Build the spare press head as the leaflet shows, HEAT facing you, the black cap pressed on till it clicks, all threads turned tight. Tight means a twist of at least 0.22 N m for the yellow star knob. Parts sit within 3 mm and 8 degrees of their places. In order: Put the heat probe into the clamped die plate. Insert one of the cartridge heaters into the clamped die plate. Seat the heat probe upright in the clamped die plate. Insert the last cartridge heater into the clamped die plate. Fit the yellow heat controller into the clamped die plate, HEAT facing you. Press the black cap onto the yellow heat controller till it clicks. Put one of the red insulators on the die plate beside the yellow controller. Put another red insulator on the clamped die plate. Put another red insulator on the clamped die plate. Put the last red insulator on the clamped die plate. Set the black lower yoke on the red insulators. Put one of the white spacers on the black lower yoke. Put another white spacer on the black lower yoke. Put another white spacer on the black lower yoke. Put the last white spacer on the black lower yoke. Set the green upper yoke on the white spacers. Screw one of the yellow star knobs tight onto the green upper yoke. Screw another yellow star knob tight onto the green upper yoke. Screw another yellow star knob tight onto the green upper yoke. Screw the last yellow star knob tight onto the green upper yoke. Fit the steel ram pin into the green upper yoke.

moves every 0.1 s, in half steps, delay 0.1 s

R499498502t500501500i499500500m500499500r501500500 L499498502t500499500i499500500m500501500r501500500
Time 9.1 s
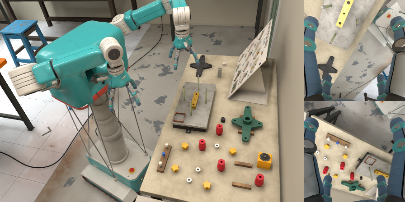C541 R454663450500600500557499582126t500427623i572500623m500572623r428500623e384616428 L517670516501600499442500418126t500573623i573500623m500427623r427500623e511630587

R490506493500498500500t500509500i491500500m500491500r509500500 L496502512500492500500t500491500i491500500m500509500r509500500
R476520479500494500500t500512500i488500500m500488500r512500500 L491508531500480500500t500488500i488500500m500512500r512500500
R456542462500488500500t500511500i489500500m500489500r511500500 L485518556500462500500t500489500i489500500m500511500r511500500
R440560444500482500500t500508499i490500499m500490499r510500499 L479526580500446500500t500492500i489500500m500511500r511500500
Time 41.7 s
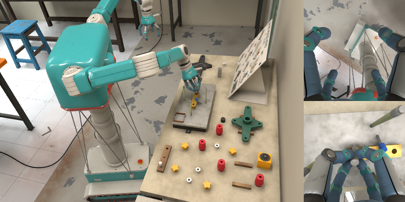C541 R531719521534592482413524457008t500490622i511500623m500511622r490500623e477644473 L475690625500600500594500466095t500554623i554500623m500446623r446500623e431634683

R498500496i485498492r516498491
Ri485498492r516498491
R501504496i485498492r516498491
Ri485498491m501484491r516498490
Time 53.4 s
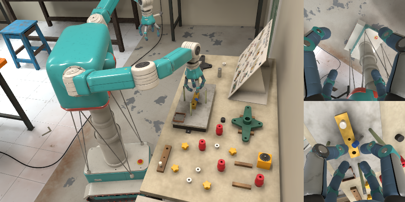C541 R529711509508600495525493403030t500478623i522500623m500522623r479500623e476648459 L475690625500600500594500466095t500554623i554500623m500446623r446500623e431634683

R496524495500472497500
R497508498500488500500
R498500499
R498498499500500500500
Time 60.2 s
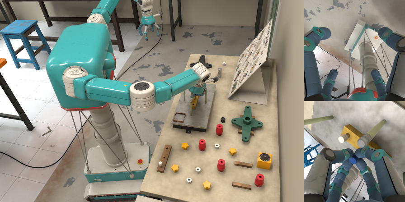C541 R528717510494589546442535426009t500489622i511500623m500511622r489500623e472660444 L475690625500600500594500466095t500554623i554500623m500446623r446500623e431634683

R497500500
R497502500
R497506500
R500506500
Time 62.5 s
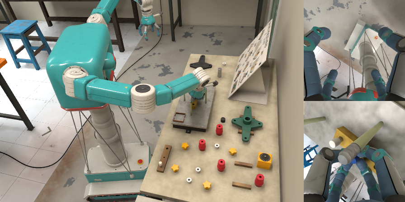C541 R528722510494589546442535426013t500487623i513500624m500513623r487500623e472663445 L475690625500600500594500466095t500554623i554500623m500446623r446500623e431634683

R497486500t500493500i508500499m500507500r493500500
R498466499t500495500i506500499
R500442500497502500500
R499410502493508500500i502500500
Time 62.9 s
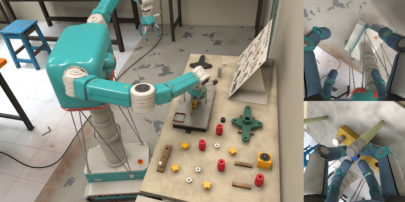C541 R528719510494589546442535426024t500481622i519500623m500519623r482500623e472662444 L475690625500600500594500466095t500554623i554500623m500446623r446500623e431634683

R494390498488512499500
R486398482487512497500t500499500r499500500
R476426462488512499500
R463468434488512499500e462464444
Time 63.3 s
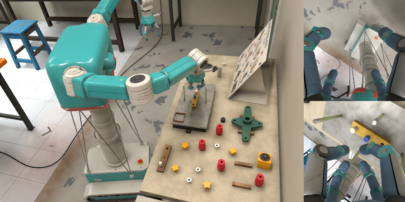C541 R527700509498592540438530428027t500480622i520500623m500521623r480500623e470649443 L475690625500600500594500466095t500554623i554500623m500446623r446500623e431634683

R452502411487512500500e449474428
R444524399487514500500
R439532396487514500500
R440532394486514502500
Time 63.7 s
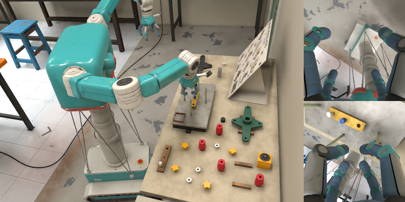C541 R518698491502595531431524432028t500479622i520500623m500521623r479500623e460643429 L475690625500600500594500466095t500554623i554500623m500446623r446500623e431634683

R440534394485514503500
R442534395486514502500
R442534395486514502500
R440534394485514503500
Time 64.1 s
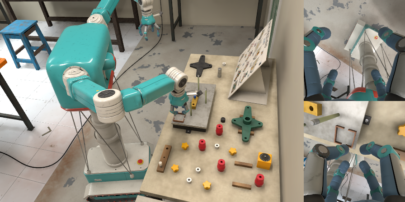C541 R506706468504598521424517438028t500479622i520500623m500521623r479500623e445643415 L475690625500600500594500466095t500554623i554500623m500446623r446500623e431634683

R442534395485514503500
R443534396486514505500e433496469
R442534395486514505500e432492473
R443532396486514505500
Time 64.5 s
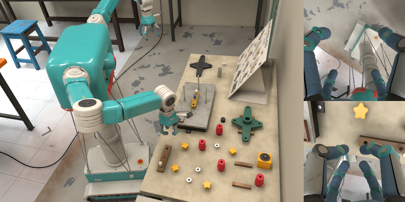C541 R494714445503599511417508445028t500479622i520500623m500521623r479500623e429643406 L475690625500600500594500466095t500554623i554500623m500446623r446500623e431634683

R447532402486514505500
R458524423490510503500
R470516447493508502500
R485506473
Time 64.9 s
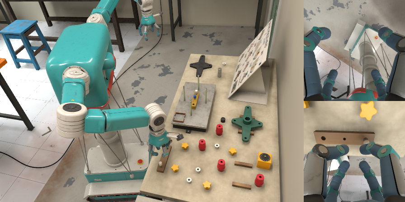C541 R483721425501600502412502453028t500479622i520500623m500521623r479500623e417642402 L475690624500600500594500466095t500554623i554500623m500446623r446500623e431634683

hold
hold
hold
hold
hold
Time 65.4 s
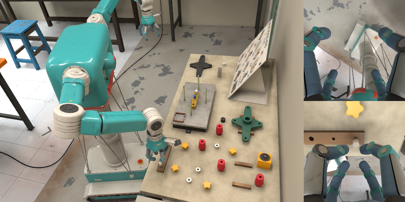C541 R481722422500600500411500454028t500479622i520500623m500521623r479500623e415642402 L475690625500600500594500466095t500554623i554500623m500446623r446500623e431634683

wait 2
R501510498t500503500i496500500m500496500r505500500
R504524495
R502534494t500503501i496500500m500496500r505500500
R500538497t500503501i496500500m500496500r505500500
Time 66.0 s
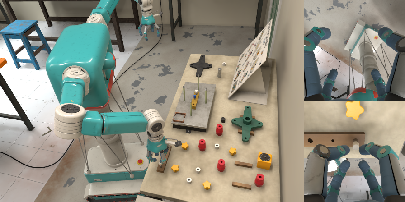C541 R482725421500600500411500454024t500481622i518500623m500519623r482500623e417643402 L475690625500600500594500466095t500554623i554500623m500446623r446500623e431634683

R498532499t500504500i496500500m500496500r505500500
R498526499t500505500i496500500m500496500r505500500
R498516499t500505500i495500500m500495500r506500500
R497508500t500505500i495500500m500495500r506500500
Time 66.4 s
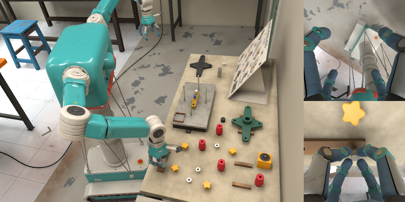C541 R482732421500600500411500454016t500485623i514500623m500514623r487500623e419645402 L475690625500600500594500466095t500554623i554500623m500446623r446500623e431634683

R499502502t500505500i497500500m500495500r504500500
Rt500502499i497500499m500497499r504500498
Rt500506497i490500495m500491495r511500494
Rt500509494i484500491m500485491r516500490
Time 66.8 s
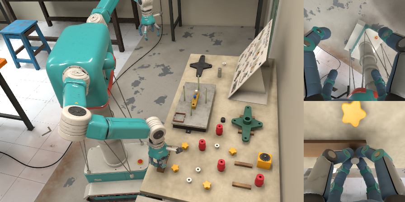C541 R482734421500600500411500454010t500489624i513500624m500512624r489500625e420646402 L475690625500600500594500466095t500554623i554500623m500446623r446500623e431634683

Rt500511493i482500489m500484490r518500489
Ri483500490
R498496499t500510494
R498484499
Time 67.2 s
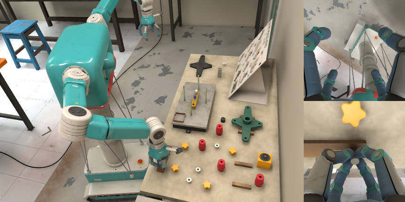C541 R482734421500600500411500454008t500490623i511500623m500511623r491500623e420646402 L475690625500600500594500466095t500554623i554500623m500446623r446500623e431634683

R500468503
R500452513
R501444528
R507444560
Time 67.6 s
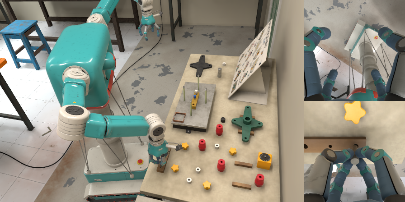C541 R482728422500600500411500454008t500490623i511500623m500511623r491500623e418644402 L475690625500600500594500466095t500554623i554500623m500446623r446500623e431634683

R511450591500502500500
R513454608e549492518
R514456614500502500500e560490523
R521458614500502500500e571488532
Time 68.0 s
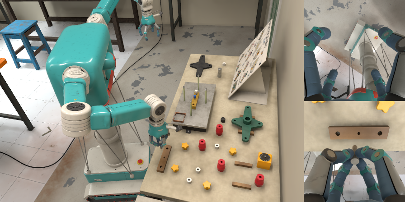C541 R484718439500600500411500455008t500490623i511500623m500511623r491500623e423642404 L475690625500600500594500466095t500554623i554500623m500446623r446500623e431634683

R531460611
R542460607500502500500
R552460603
R563460598501502498500
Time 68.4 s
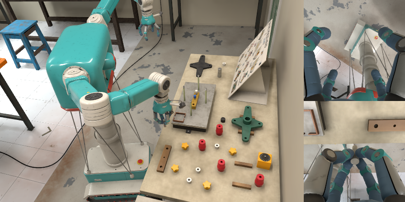C541 R490709463500600500410500456008t500490623i511500623m500511623r491500623e440640412 L475690625500600500594500466095t500554623i554500623m500446623r446500623e431634683

R571460592501502498500
R577464587
R583470583501502498500
R585488580
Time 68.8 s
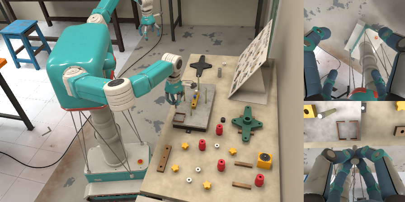C541 R508701485500600500410500457008t500490623i511500623m500511623r491500623e462640433 L475690625500600500594500466095t500554623i554500623m500446623r446500623e431634683

R580510573501502498500e561514594
R564542558
R545566540501502498500
R523570520
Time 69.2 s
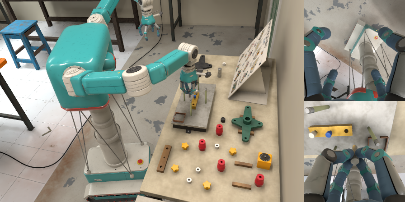C541 R522704499500600501409501458008t500490623i511500623m500511623r491500623e470643446 L475690625500600500594500466095t500554623i554500623m500446623r446500623e431634683

R507554508
R500528503
hold
R498496499
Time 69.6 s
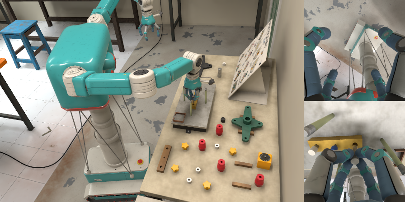C541 R525716502500600501409501459008t500490623i511500623m500511623r491500623e474650451 L475690625500600500594500466095t500554623i554500623m500446623r446500623e431634683

hold
hold
hold
hold
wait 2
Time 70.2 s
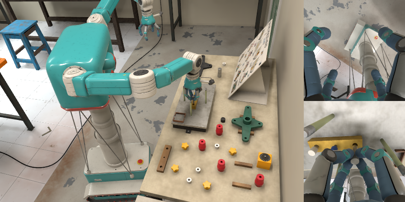C541 R525716502501600501409501459008t500490623i511500623m500511623r491500623e473650450 L475690625500600500594500466095t500554623i554500623m500446623r446500623e431634683

R498500499499500502500
R497504500500500503500
R497506500
R500506500
R500508500
